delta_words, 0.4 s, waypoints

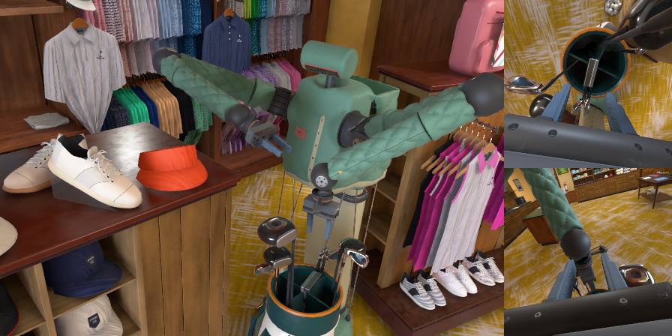R 131 593 1293, 71 28 -65, -67 0 -74, 40. L 268 854 1217, 2 100 -4, -84 4 54, 54. Camera 1996, 2 46 89, 100 -5 0

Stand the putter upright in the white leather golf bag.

R away 1 L right 1 away 1
